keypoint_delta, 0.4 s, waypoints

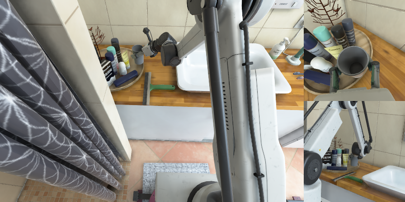R -95 566 771, -69 57 44, 53 0 85, 64. Camera 663, 0 81 58, 100 0 0

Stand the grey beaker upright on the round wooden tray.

R483515492503500507495500494
